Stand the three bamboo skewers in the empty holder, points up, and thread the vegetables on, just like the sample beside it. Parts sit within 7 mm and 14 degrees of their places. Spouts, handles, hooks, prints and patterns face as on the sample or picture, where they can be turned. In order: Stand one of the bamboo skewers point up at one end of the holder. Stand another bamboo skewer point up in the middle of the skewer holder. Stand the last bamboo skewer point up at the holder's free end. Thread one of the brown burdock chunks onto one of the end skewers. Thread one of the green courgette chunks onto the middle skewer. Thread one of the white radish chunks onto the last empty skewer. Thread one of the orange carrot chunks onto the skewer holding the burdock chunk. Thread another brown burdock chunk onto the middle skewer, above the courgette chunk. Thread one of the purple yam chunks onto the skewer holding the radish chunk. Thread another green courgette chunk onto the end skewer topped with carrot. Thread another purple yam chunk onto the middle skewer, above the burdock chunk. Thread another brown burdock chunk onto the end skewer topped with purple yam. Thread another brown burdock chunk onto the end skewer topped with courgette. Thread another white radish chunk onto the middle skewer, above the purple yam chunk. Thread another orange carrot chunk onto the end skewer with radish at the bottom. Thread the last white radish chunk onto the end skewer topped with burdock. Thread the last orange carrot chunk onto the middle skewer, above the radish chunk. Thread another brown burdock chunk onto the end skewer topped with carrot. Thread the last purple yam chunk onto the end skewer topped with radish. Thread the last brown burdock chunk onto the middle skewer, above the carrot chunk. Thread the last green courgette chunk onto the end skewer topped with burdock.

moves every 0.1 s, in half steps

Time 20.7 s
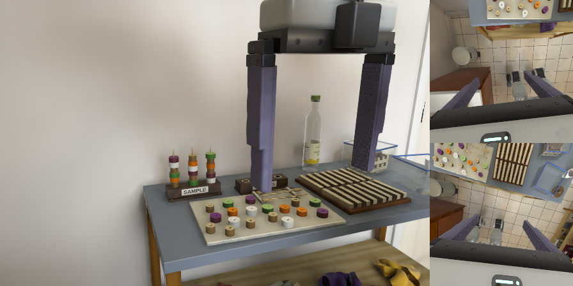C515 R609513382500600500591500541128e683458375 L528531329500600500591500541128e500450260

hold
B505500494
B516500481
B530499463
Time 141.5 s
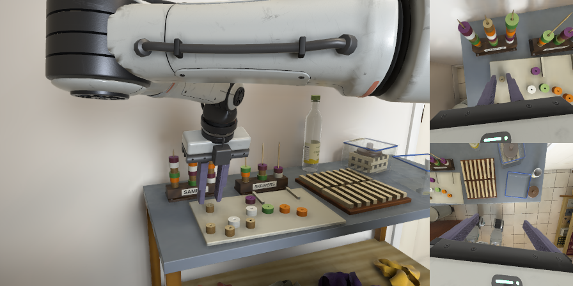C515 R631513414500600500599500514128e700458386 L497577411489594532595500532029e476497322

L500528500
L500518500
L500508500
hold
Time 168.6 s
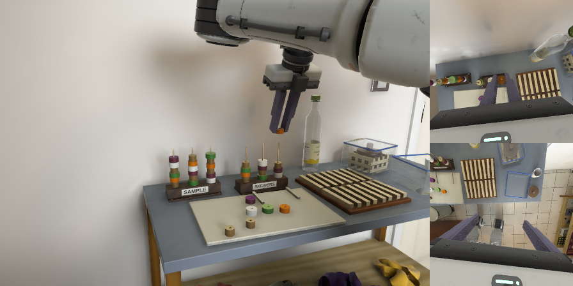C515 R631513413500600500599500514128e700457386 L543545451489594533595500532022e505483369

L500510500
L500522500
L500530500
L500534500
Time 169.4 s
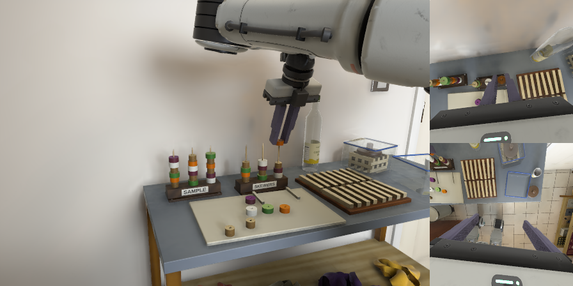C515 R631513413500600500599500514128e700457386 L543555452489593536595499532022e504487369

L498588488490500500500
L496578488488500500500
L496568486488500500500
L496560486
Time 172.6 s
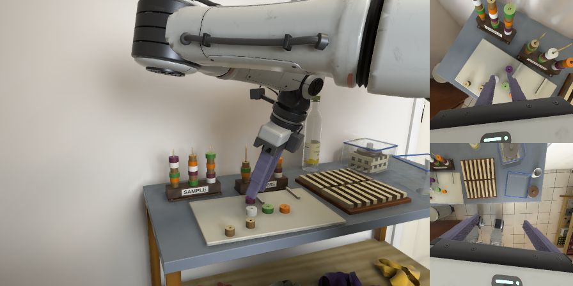C515 R631513413500600500599500514128e700458386 L522573411471594518552499585035e487493351

L478510470498480500500
L486506482498488500500
L494504492500494500500
hold
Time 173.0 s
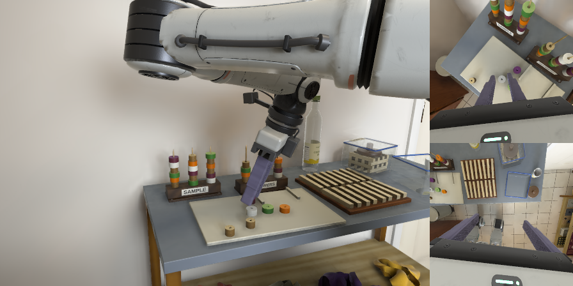C515 R631513414500600500599500514128e700458386 L519574407470594516545500589035e486494348

L500500500
hold
L500500500
L500508500
L500516500
L500526500498500500500
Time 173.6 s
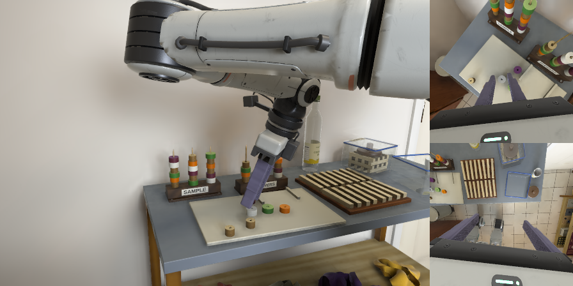C515 R631513414500600500599500514128e700458386 L519576407470594515545500589035e486494348

L500530500
L500526500
L500518500
L500508500
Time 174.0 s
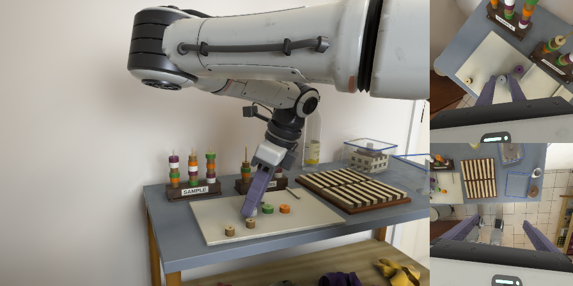C515 R631513414500600500599500514128e700458386 L519581407470594515545501589035e486497349

hold
hold
L500500500500500500483
hold
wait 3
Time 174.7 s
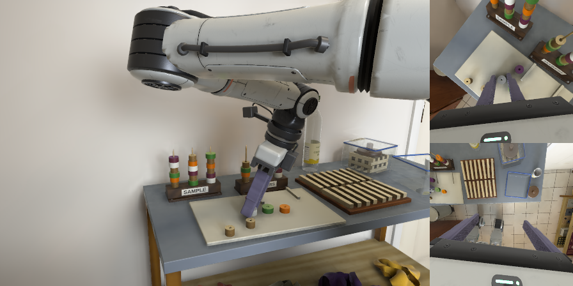C515 R631513414500600500599500514128e700458386 L519581407470594515545500589024e486497349

hold
hold
L500500500500500500493
L500500500500500500504
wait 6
L500488500500500500490
L500474502500502500500
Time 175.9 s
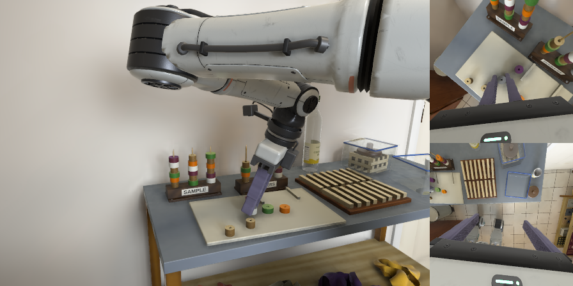C515 R631513414500600500599500514128e700458386 L519580407470594515545500589023e486496349

L500460512500508500500e498478496
L500454524500516500500e500474498
L502450540500526500500
L502448550500534502500
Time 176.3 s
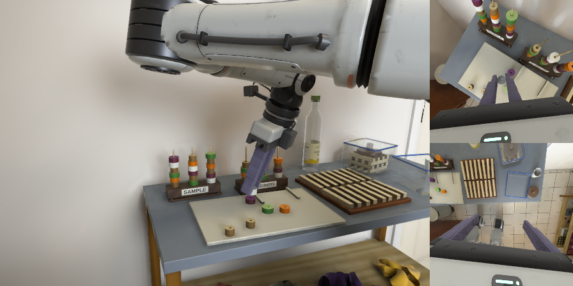C515 R631513414500600500599500514128e700458386 L520569414472594519558500581023e486492348

L502448556500536502500
L502450556502536500500
L502450556502538500500
L502448556500538500500
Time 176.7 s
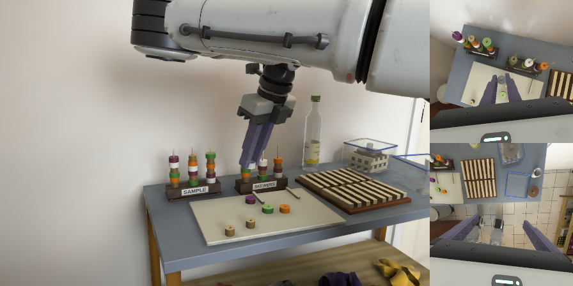C515 R631513413500600500599500514128e700458386 L520558426478594527578500562023e487488350

L502448556500538500500e508478510
L502450556502536500500
L500454556502534500500
L498462552500530500500
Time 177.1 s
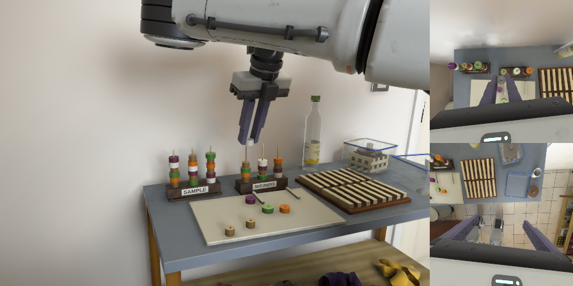C515 R631513414500600500599500514128e700457386 L521548438487594531592500539023e489485353

L496474544500522500500
L496486532502512500500
L498494516502506500500
hold
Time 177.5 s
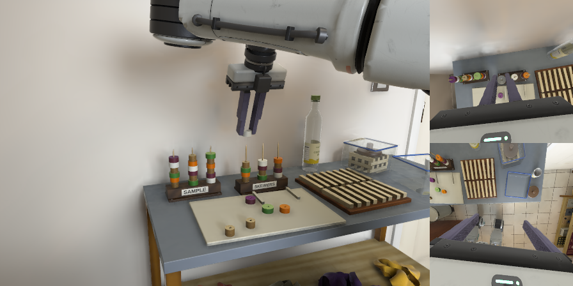C515 R631513414500600500599500514128e700457386 L520545444490594533595500531023e492484355

hold
L498512500
L498522500
L500530498
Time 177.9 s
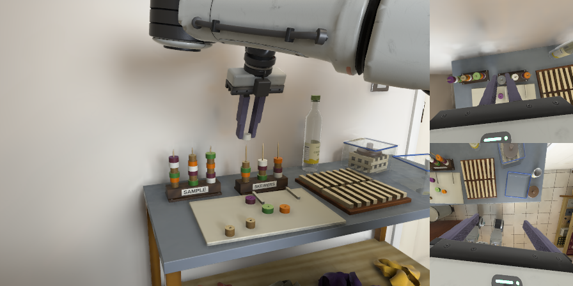C515 R631513414500600500599500514128e700457386 L520548444489594533595500531023e491485355

L500532498
L500536500
L500542498e500508502
L498556494
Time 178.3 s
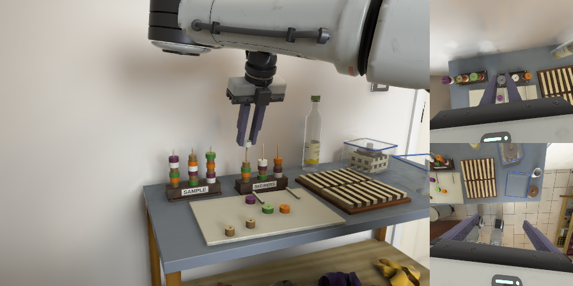C515 R631513413500600500599500514128e700457386 L520552444489593536595499531023e491487355

L496576490492500500500
L494590486
L494586486486498500490
L494586484484498500490
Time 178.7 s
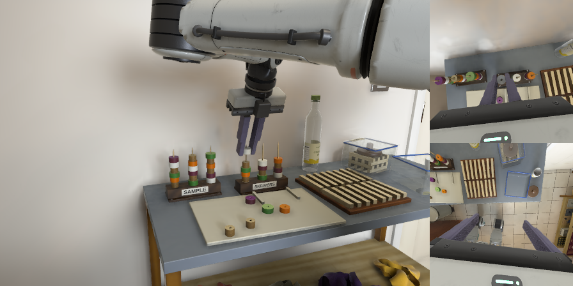C515 R631513413500600500599500514128e700457386 L520559444489593534595500532022e491489356

L494580484
L494566484488500498500
hold
hold
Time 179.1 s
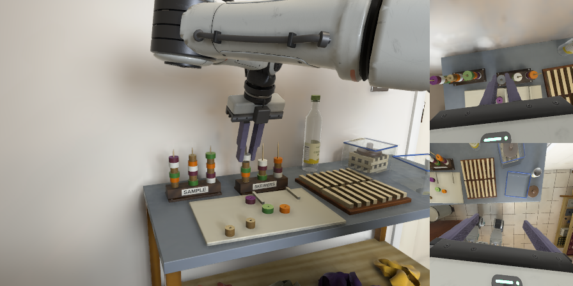C515 R631513413500600500599500514128e700457386 L520563443489594533595500532022e491491356

L496550488
hold
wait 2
L496526494494500500500
L498506498498500500512
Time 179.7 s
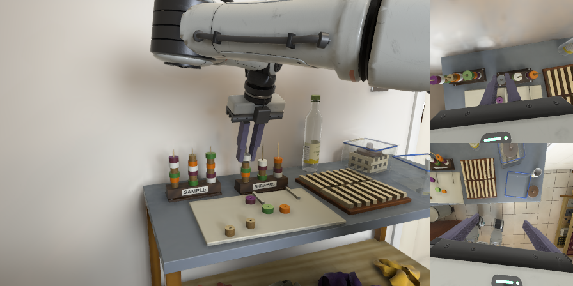C515 R631513413500600500599500514128e700457386 L520563443489594532595500532022e491491356

L500502500
hold
hold
hold
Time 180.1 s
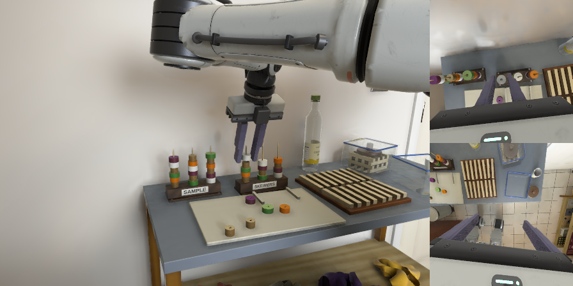C515 R631513414500600500599500514128e700457386 L520563443489594532595500532034e491491356

hold
L500498500
L500494500
L500488500498500498500
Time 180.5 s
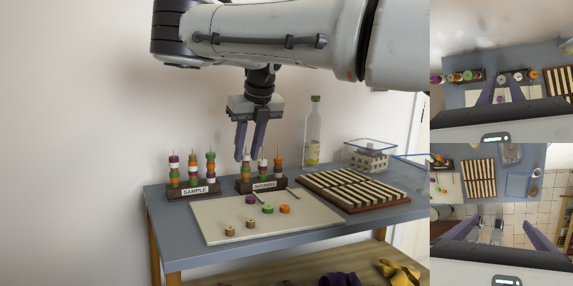C515 R631513414500600500599500514128e700457386 L520562443489594531595500532034e491491356

L500488500490500496500
L500492498482500494500
L500492496476500492500
L500488496472500490500
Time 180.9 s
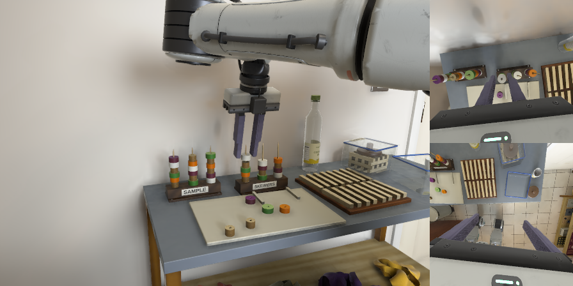C515 R631513414500600500599500514128e700457386 L520560442494598517595500532034e495490360

L502488496472500490500
L502490496474500492500e540490536
L502494498482500494500
L502494498490500498500
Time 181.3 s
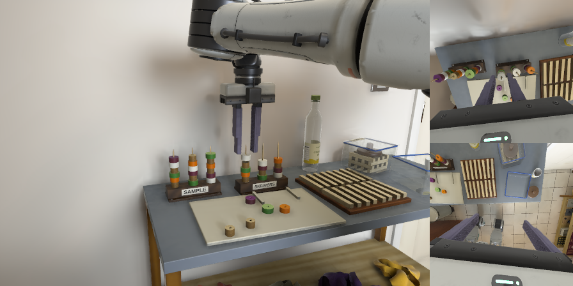C515 R631513414500600500599500514128e700457386 L520558442500600501595500532034e503488368

hold
L500500500498500500500
L500502500500500500475
L500502500
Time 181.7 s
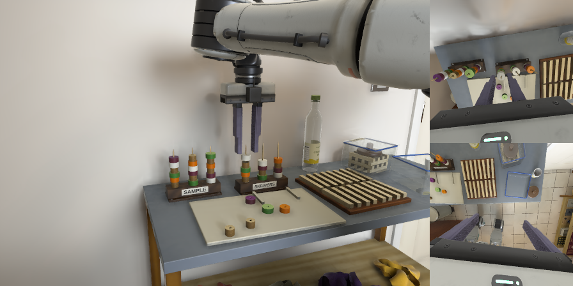C515 R631513414500600500599500514128e700457386 L521558442500600500595500532034e504488369

hold
hold
hold
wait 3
L500510500
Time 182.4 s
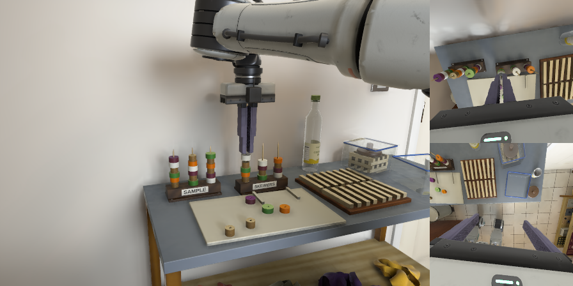C515 R631513414500600500599500514128e700457386 L520558442500600500595500532008e504489369

L498522498498500500500
L498532498
L498542496496500500500
L498552494
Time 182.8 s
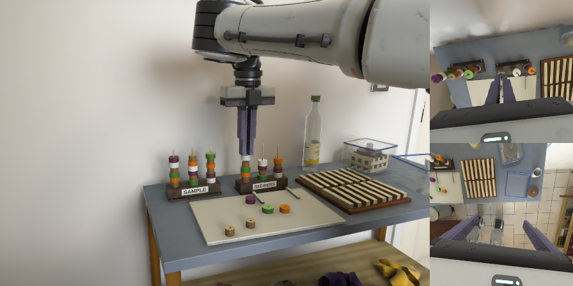C515 R631513413500600500599500514128e700457386 L520559442500600500595500532008e504490369

L496562492494502500500
L496560492
hold
hold
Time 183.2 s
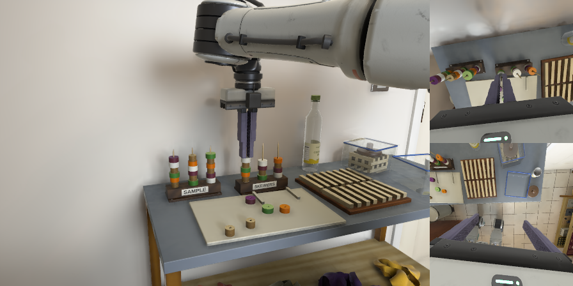C515 R631513413500600500599500514128e700457386 L521561442500600500595500531008e504491369

hold
L498524496496500500508
L500502496498500500500
L504496488500500500500
L508492474
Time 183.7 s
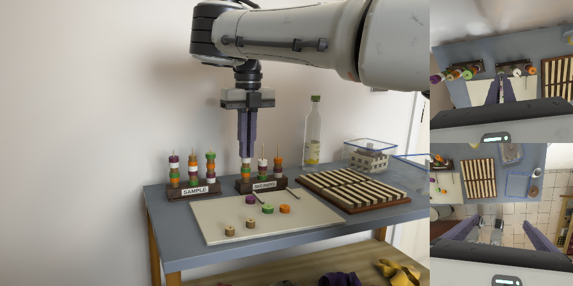C515 R631514414500600500599500514128e700457386 L521561441500600500595500531016e503491368

L514490458500496500500
L520494448502492500517e464484462
L522502452506486502500
L522512460508478504500
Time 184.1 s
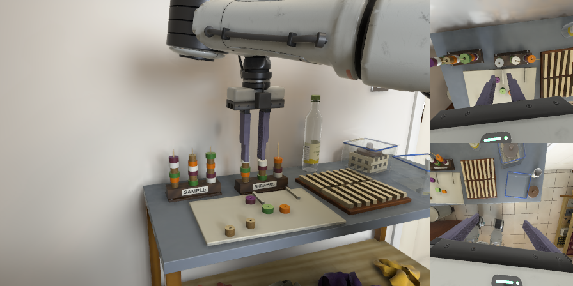C515 R631513413500600500599500514128e700457386 L525559431498600503593500537033e495488360

L522520464510470506500
L522524466512466506500
L522524468512466506500
L522526468510466508500
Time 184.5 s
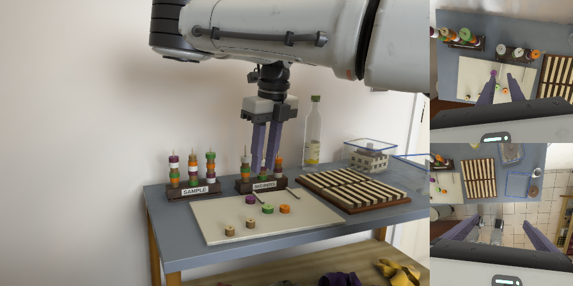C515 R631513413500600500599500514128e700457386 L529564424492599511582500558033e491489356

L524526466510466510500
L524524466510466510500
L522524468510464510500
L522524468510464510500
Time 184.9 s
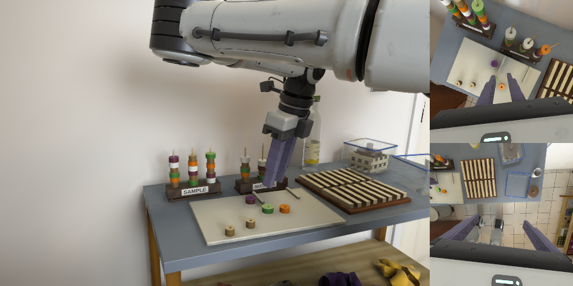C515 R631513413500600500599500514128e700457386 L534569416481597515564500577033e492490357

L522522470508468510500e522500526
L518520474506472510500
L514514482504480508500
L508510486502488504500
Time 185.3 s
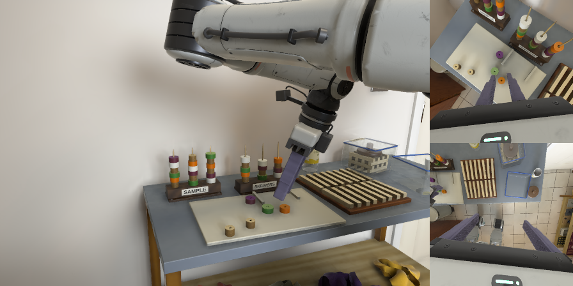C515 R631513414500600500599500514128e700457386 L538574411471594516547500588033e496491362

L504504494500494502500
hold
hold
hold
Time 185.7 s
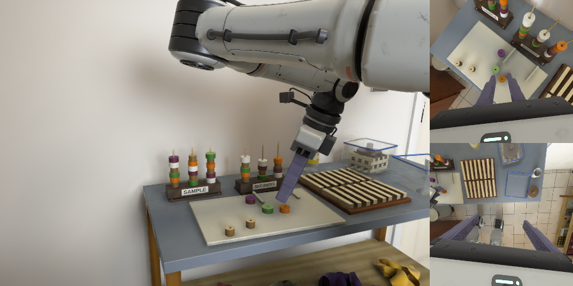C515 R631513414500600500599500514128e700457386 L539574410469594515545500590033e497491363

L498508500
L500516500
L500526500502500500500
L500530500
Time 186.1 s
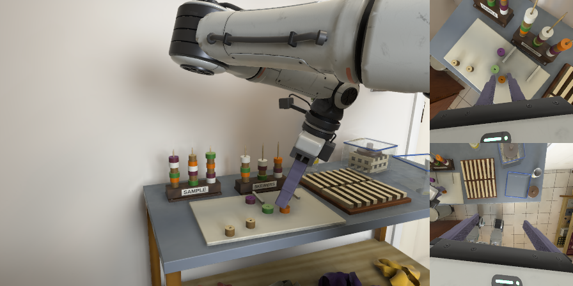C515 R631513414500600500599500514128e700457386 L539578410469594515545500590033e497493363

L500526500
L500518500
hold
L500502500
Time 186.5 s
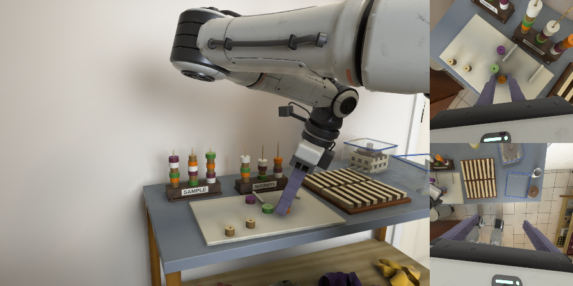C515 R631513414500600500599500514128e700457386 L539581410469594516545500589033e497495363

hold
L500500500500500500483
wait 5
L500500500500500500493
hold
hold
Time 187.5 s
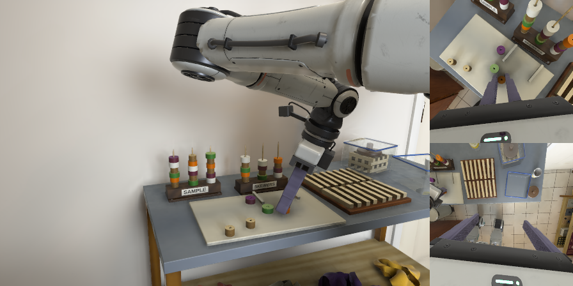C515 R631513414500600500599500514128e700457386 L538581410469594515545500590022e497495363

L500488500500500500490
L500474504
L498462514500508500500
L494454524500516500500
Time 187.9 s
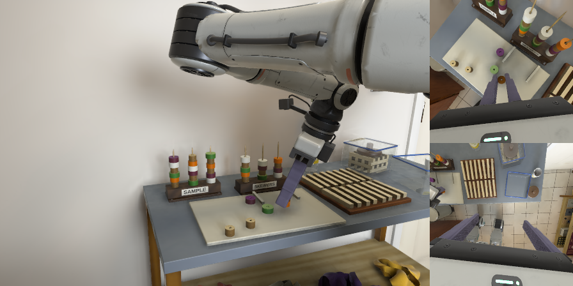C515 R631513414500600500599500514128e700457386 L538577411470594516547500588022e497493363

L492450540500526500500
L490450552498534500500e498470494
L490448558500536500500
L490448558502538500500
